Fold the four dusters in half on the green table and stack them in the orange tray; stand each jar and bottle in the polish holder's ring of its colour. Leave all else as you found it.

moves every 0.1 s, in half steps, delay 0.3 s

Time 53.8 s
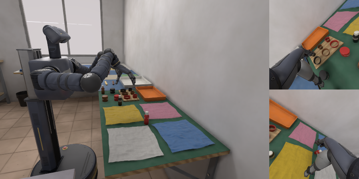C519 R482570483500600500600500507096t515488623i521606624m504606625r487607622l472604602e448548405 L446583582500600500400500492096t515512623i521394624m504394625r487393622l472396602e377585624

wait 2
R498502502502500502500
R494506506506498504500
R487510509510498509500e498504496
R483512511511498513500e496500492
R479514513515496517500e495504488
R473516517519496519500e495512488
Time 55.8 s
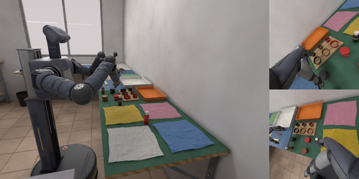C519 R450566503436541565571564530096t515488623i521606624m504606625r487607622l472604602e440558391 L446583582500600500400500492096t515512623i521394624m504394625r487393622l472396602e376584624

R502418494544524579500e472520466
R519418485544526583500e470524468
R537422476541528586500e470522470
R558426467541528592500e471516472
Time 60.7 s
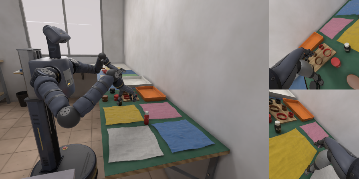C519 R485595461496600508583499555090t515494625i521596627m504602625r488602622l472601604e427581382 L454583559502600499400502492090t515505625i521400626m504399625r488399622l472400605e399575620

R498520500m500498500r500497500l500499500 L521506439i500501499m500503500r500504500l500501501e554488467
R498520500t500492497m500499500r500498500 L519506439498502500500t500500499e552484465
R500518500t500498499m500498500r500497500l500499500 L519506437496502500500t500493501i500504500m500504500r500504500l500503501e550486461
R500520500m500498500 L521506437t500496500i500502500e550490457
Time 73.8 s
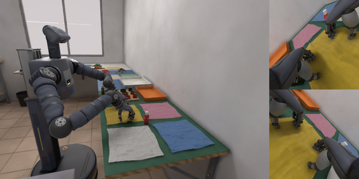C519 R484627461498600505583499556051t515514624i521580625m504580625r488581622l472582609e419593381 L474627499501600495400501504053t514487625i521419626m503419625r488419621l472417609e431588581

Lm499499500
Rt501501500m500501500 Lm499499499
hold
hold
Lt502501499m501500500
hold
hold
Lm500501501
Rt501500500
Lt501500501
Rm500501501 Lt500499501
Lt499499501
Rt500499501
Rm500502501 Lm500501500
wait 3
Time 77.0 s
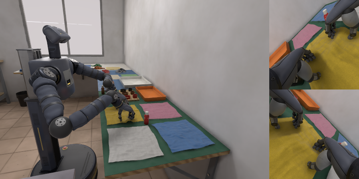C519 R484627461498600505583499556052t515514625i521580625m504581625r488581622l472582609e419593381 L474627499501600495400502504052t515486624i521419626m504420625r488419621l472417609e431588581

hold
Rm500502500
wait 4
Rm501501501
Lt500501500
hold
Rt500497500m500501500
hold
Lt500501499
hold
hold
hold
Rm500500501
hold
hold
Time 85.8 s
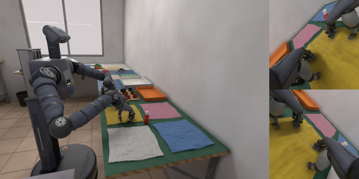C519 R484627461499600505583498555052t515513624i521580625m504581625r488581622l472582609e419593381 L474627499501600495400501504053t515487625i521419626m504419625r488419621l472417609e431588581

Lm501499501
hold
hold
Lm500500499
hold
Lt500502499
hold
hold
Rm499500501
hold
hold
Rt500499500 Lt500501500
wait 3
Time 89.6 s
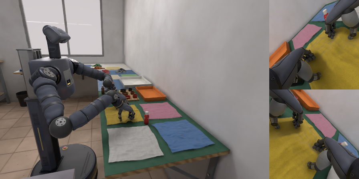C519 R484627461498600505583499556052t515513624i521580625m504580625r488581622l472582609e419593381 L474627499502600495400502504054t515488624i521419626m504419626r488419621l472417609e431588581

Lt500499500m500501500
Lt500499500
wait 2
Lt500498500
hold
Rm500501500
hold
Lm501502499
Rm499501500
hold
Lt500498499m500499500
hold
Rt501500500
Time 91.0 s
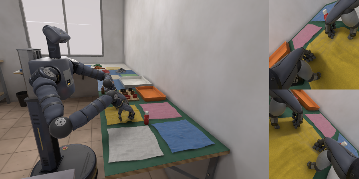C519 R484627461499600505583499556052t515513624i521580625m504581625r488581622l472582609e419593381 L474627499501600495400501504052t515487624i521419626m505421625r488419621l472417609e431588581

Lt500498500
Lm499499501
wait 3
Rt501499501
Lm500498501
Rm501500500 Lt500499501
hold
Lm499497501
Lm499497500
Lt500501500
Rm499500500
Rt500498499
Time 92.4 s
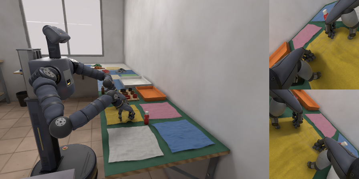C519 R484626461498600505583499556052t515514625i521580625m505581625r488581622l472582609e419593381 L474627499501600495400502504052t515486625i521419626m503419626r488419621l472417609e431588581

Lm501499500
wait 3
Lm500500499
hold
Lt499501499m500501500
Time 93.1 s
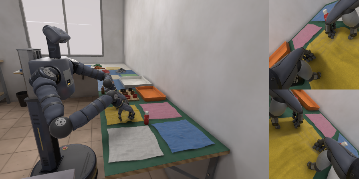C519 R484627461499600505583499556053t515513624i521580625m504580625r488581622l472582609e419593381 L474627499501600495400501504053t515486624i521419626m504419625r488419621l472417609e431588581

hold
Rt501500501m501500501
Lm500501500
hold
hold
hold
Lm500502500
hold
Rt500499500m499500500
Lt499500501
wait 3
Lm500499500
hold
hold
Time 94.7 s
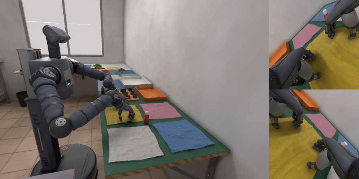C519 R484627461499600505583498556053t515513624i521580625m504580625r488581622l472582609e419593381 L474627499501600495400501504052t515486625i521419626m504420625r488419621l472417609e431588581

Lt499502500
hold
Rt500499499
hold
hold
hold
hold
Rt500500501m501500500 Lt499502499
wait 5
Rm499500500 Lt499501501
hold
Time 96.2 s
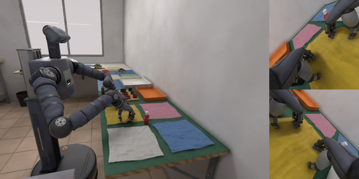C519 R484627461498600505583499555052t515513624i521580625m504580625r488581622l472582609e419593381 L474627499501600495400501504053t515487624i521419626m504420625r488419621l472417609e431588581

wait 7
Rm500500501
hold
hold
hold
Rt501500500 Lt500501500
hold
hold
Rm500501500
hold
hold
hold
Lt500501499
hold
hold
hold
hold
Lt500501501
hold
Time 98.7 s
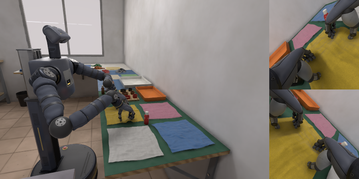C519 R484627461499600505583499556052t515513624i521580625m504580625r488581622l472582609e419593381 L474627499501600495400502504053t515487624i521419626m504420625r488419621l472417609e431588581

hold
hold
hold
hold
hold
hold
hold
hold
hold
hold
hold
hold
Rt501499500
hold
hold
Lt499501500
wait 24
Lt500501500
hold
hold
hold
hold
hold
Lt500501500
Lt500501500
Lt501500500
Lt501500500
Lt500501500
Lt500501500
hold
hold
hold
Lt499500500
hold
hold
hold
hold
Lm500500501
hold
Lt500500501
hold
hold
hold
hold
Lt500500499
hold
Lm499500499
Rt500500501
hold
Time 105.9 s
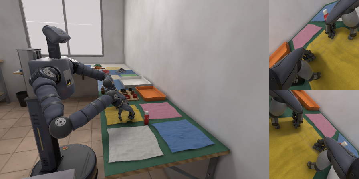C519 R484627461499600505583499556052t515513624i521580625m504580625r488581622l472582609e419593381 L474627499501600495400502504052t515487624i521419626m504420626r488419621l472417609e431588581

Lm500499500
Lm501500500
Lt500501500
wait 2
Rt500499499
Lm500500501
hold
Rm499500500
hold
Rt501499500
Lt500500501m500499500
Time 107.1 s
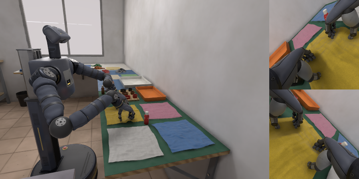C519 R484627461499600505583498556052t515513624i521580625m504580625r488581622l472582609e419593381 L474627499502600495400502504053t515487624i521419626m504420625r488419621l472417609e431588581

hold
hold
hold
hold
Rm501500500
hold
hold
Rt501500501
Lt499501499
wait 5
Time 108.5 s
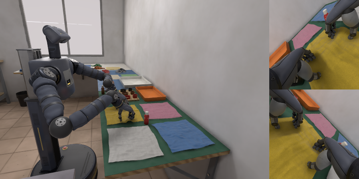C519 R484627461498600505583499556052t515514625i521580625m504580625r488581622l472582609e419593381 L474627499501600495400502504053t515487624i521419626m504420625r488419621l472417609e431588581

hold
Rt501499500
hold
Rm499500500
Rt500499500
hold
Lt500500501
hold
Rm500500501
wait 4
Rt500499499
Rm501500500
hold
Lt499501499
hold
Rt500500501m500501500
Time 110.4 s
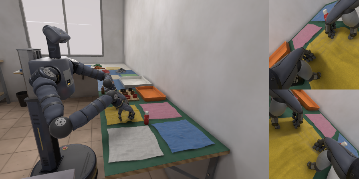C519 R485627461499600505583498555053t515513624i521580625m504580625r488581622l472582609e419593381 L474627499501600495400501504052t515487624i521419626m504420625r488419621l472417609e431588581

hold
hold
hold
hold
hold
Lt500500501
Rm500500501
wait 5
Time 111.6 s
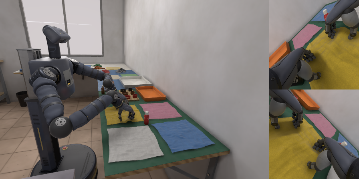C519 R484627461499600505583499555052t515513624i521580625m504580625r488581622l472582609e419593381 L474627499501600495400501504052t515487624i521419626m504420625r488419621l472417609e431588581

hold
hold
Rm500501500
hold
Lt500501499
Rt499499500
hold
hold
hold
hold
hold
hold
Lt499500501
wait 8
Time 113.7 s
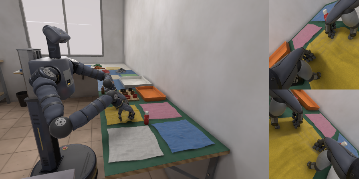C519 R484627461498600505583499555052t515513624i521580625m504580625r488581622l472582609e419593381 L474627499501600495400501504053t515487624i521419626m504420625r488419621l472417609e431588581

hold
hold
hold
hold
hold
hold
hold
hold
Lt500501499
hold
hold
hold
hold
hold
hold
Lt500500501
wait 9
Rt500499499
hold
hold
hold
hold
Rt500500501
hold
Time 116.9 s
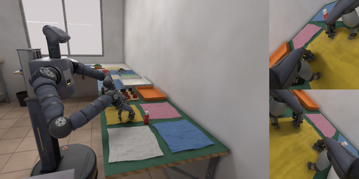C519 R484627461499600505583498555052t515513624i521580625m504580625r488581622l472582609e419593381 L474627499501600495400501504052t515487625i521419626m504420625r488419621l472417609e431588581

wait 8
Lt500501499
Rt499499500
hold
hold
Lt500500501
hold
hold
hold
hold
hold
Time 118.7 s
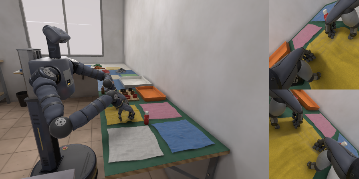C519 R484627461499600505583499555052t515513625i521580625m504581625r488581622l472582609e419593381 L474627499501600495400501504052t515487625i521419626m504420625r488419621l472417609e431588581

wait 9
Rt499499501
hold
hold
hold
hold
Rm501500500
Rt500498499
hold
hold
Lt500501500
Rm499500500 Lt500501499
hold
hold
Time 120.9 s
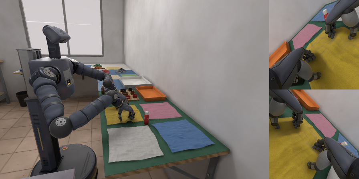C519 R484627461499600505583499555053t515513624i521580625m504580625r488581622l472582609e419593381 L474627499501600495400501504053t515487624i521419626m504420625r488419621l472417609e431588581

hold
Lt500500501
hold
hold
hold
Rt500499501m500499501
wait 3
R500506498
Rt501500500
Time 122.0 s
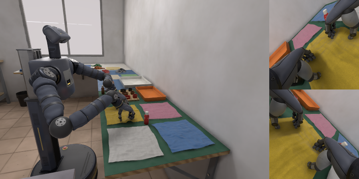C519 R484626461499600505583498556052t515513625i521580625m504580626r488581622l472582609e419593381 L474627499501600495400501504052t515487625i521419626m504420625r488419621l472417609e431588581

hold
Lm499500500
Rt501499499
Rm499500499
hold
hold
Lm501500500
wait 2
Rt500500501
Rm500500501
hold
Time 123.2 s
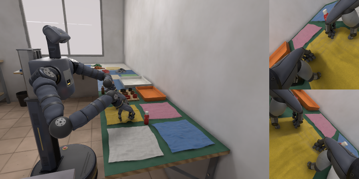C519 R484627461498600505583499556052t515513624i521580625m504580625r488581622l472582609e419593381 L474627499501600495400501504052t515487625i521419626m504420625r488419621l472417609e431588581

hold
Rm501500500
hold
Lt500500499
hold
hold
hold
Rt499499500
hold
Lt499500501
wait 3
Rt498499499m499500500
hold
hold
Rm500500501
hold
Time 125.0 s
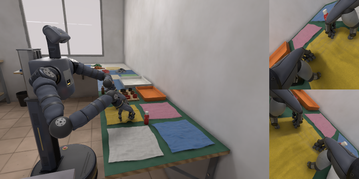C519 R484627461499600505583498555052t515513624i521580625m503580625r488581622l472582609e419593381 L474627499501600495400501504052t515487625i521419626m504420625r488419621l472417609e431588581

hold
Rt499500501
Rt500500501
hold
Lt500501500
hold
hold
Rm501501500
Rt501500500
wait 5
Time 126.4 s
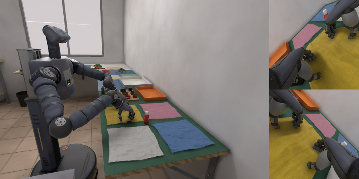C519 R484627461498600505583499556052t515513624i521580625m504580625r488581622l472582609e419593381 L474627499501600495400502504053t515487624i521419626m504420626r488419621l472417609e431588581

hold
Rm499500500
hold
hold
hold
Rt501499500
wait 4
Lm499500501
Rm500501500
Lt500501499
Lm500499500
hold
Lt500500501
Lt500499501
hold
R500504500
Rm500500501
Rt502499500
hold
hold
hold
R500502500
hold
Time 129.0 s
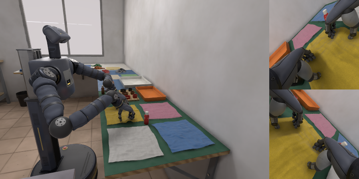C519 R484626461499600505583498556053t516513624i521580625m504580626r488581622l472582609e419593381 L474627499501600495400501504053t515487625i521419626m504420625r488419621l472417609e431588581

hold
Rt499495500i500506500m501506500r500505500l501504500 L500502500t500506500i500495500m500493500r500495500l500495500
Rm501508500 L500500500t500507500m500492500
Rm501508500 Lt500508500
Rt499497500m500507500l500502500 Lm501495500r500498500
Rt499497500m500506500l500502500 Lt500502500m500499500l500499500
Rt499496500m499504500 Li500499500r499500500l501500500
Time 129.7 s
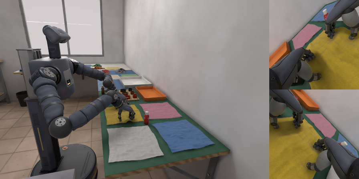C519 R484627461499600505583499555060t516510624i521585625m505585625r488586622l473586609e419593381 L474627499501600495400501504064t515492625i521415626m504413625r488415621l472412609e431588581

Rl500501500 Lt501492500i500503500m500503500r500504500l500504500
Rt498496500 Lt501483499i500507500m500505500
Rm500500501 Lt502474497i500512499m500507499
Lt501480497i500510499m500507499r500505500l500504500
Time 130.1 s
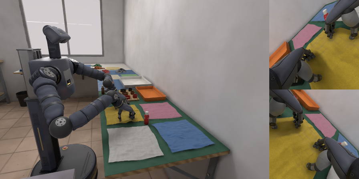C519 R484627461498600505583499555064t515509624i521586625m504589625r488586622l473589609e419593381 L474627499501600495400501504063t515491625i521416626m504413625r487416622l473414609e431588581

Rm500499501 Lt500491498i500508499m500508499r500508500l500508500
Rt500503500i500498500r500496500l500495500 Lt499518502i500491501m500498501r500497500l500497500
Rt501511500i500495500m500498500 L502502500t499522503i500487501m500494501r500493500l500493500
R500504500t502519499i500491500m500495499 Lt499519502r500491500
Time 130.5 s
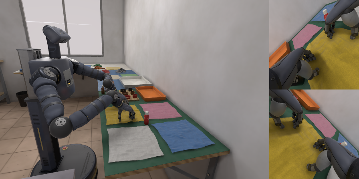C519 R484627461499600505583499556067t514506624i521586625m504589626r488586622l473589609e419593381 L474627499501600495400501504032t516470622i521427625m504420624r488421622l472419609e431588581

Rt502519498i500491499m500494499r500498500l500499500 Lt499511500m500496500
Rt501513499r500496500l500497500 Lt500508500l500499500
Rt500507499i500496500m500494500r500493500l500494500
Rm500494500r500492500l500492500 Lt500505500
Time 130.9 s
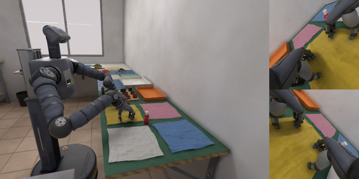C519 R484627461498600505583499556050t515517624i521578625m504585625r488582622l473584609e419593381 L474627499501600495400502504060t515489625i521414626m504415625r488414622l472413609e431588581

Rt499498500 L498502500
Rm500495500r500496500l500496500 Lt500504499
Rt500497501l500497500
Rt500504500i500497500m500494500 Lt500497500i500504500m500505500r500505500l500505500
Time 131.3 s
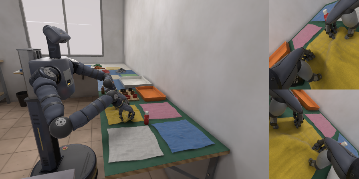C519 R485627461499600505583498556039t515524623i521574625m504582625r488574622l473576609e419593381 L474627499501600495400501504063t515492625i521414626m504414625r488414622l472412609e431588581

Rt502519496i500489498m500491499r500499500 Lt500494500m500505500
Rt504535487i500480495m500486497r500498500l500499500 Lr500505500l500505500
Rt505539482i500477493m500484496r500496500l500497500 Lt500495500i500504500m500505500r500505500l500505500
Rt503527486i500482494m500486497r500494500l500495500 Lt500495500i500504500m500505500r500505500l500505500
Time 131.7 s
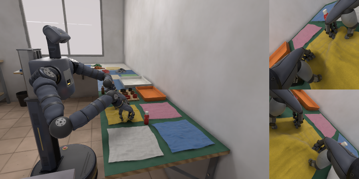C519 R485627461499600505583498556032t515527623i521570625m504578625r488572622l473573609e419593381 L474627499501600495400502504061t515492624i521417626m504416625r488417622l472416609e431588581

Rt502518490i499483494m500490498r500493500l500493500 Lt500495500i500505500r500505500l500505500
Rt502517491i499481493m500492499r500494500l500493500 Lt500495500i500505500m500505500r500505500l500505500
Rt502518490i498480492m500491498r500495500l500494500 Lt500495500i500506500m500505500r500505500l500505500
Rt503519490i499479492m500491498r500496500l500495500 Lt500495500i500506500m500505500r500505500l500505500
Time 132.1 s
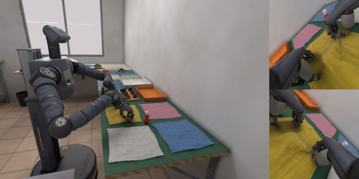C519 R484627461498600505583499556000t518550616i521561623m504564623r488566622l472568609e419593381 L474627499501600495400502504053t515488624i521421626m504419625r488423622l472422609e431588581

Rt503519489i498478491m500491497r500496500l500496500 Lt500495500i500507500m500505500r500505500l500505500
Rt503519489i500476491m501491497r500496500 Lt500495500i500507500m500506500r500505500l500505500
Rt503520488i499475490m501490497l500497500 Lt500495500i500507499r500505500l501505500
Rr500497500 Lt500495500i500507499m500506499r500505500l501505500
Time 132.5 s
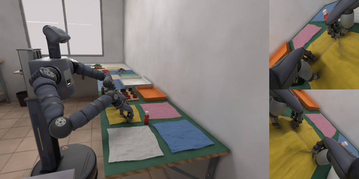C519 R484627461498600505583499556000t517552616i521562625m504561624r488560622l472562609e419593381 L474627499502600495400502504044t515484624i521429626m504422626r488429622l472428609e431588581

Rt503521487i500474489m500490496l500497500 Lt500495500i500506500m500506499r500505500l500505500
Rt503522487r500498500 Lt500495500m500506499r500505500l500505500
Ri501473488m500490496r500498500 Lt500495500i500504500m500505500r500505500l500505500
Rm501490496l500499500 Lt500494500i500506500m500505500r500505500l500505500
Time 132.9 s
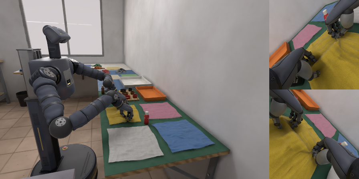C519 R484626461499600505583498556000t517553617i518562626m504559624r488556622l472558609e419593381 L474627499501600495400502504032t515479624i521438625m504428625r488436622l472435609e431588581

Rt503522486i501471488r499498500l500499500 Lt500494500i500506500m500504500r500505500l500505500
Rm501491496l500498500 Lt500493500i500505500m500505500r500505500l500505500
Lt500497499i500506499m500505500r500505500l500505500
Ri498471487m501490496r500499500 Li500506499r500505500l500505500
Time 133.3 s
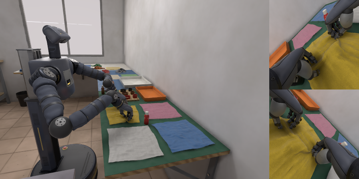C519 R484626461499600505583498556000t519554617i521562626m504557624r487554622l472557609e419593381 L473627499501600495400501504024t515477625i521444626m504433625r488442622l472441609e431588581

Rt502523485 Li500505500m500505500r500505500l500505500
Ri498471487 Li500504500m500505500r500505500l500506500
Rr500499500l500499500 Li500504499r500506500
Ri497470487 Lm500505500
